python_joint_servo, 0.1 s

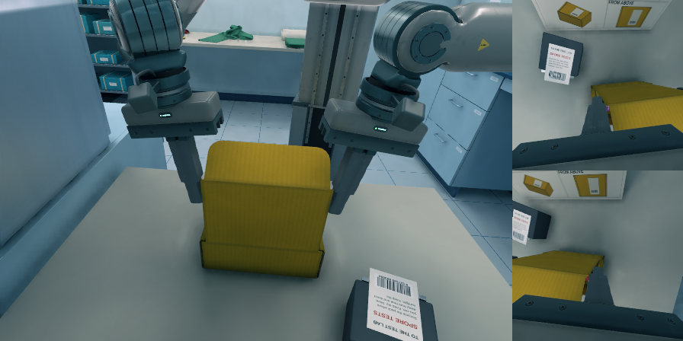R joints 42 24 -44 89 53 -101 33, 618 -153 187, -4 15 -99, 16 -97 -16, 0. L joints 60 29 -81 101 64 -80 89, 565 73 189, 4 -15 -99, 31 -94 16, 0. Torso joints 945. Base. Camera 954 46 488, -80 -23 -55, -30 95 4
right.servo_j([0.735, 0.411, -0.764, 1.554, 0.924, -1.765, 0.575])
right.gripper.move(0.000)
left.servo_j([1.046, 0.509, -1.420, 1.769, 1.113, -1.388, 1.546])
left.gripper.move(0.000)
torso.move(0.945)
base.move(0.000, 0.000, 0.000)

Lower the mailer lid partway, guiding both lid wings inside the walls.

right.servo_j([0.697, 0.430, -0.757, 1.614, 0.933, -1.764, 0.596])
left.servo_j([1.025, 0.509, -1.425, 1.816, 1.084, -1.382, 1.588])
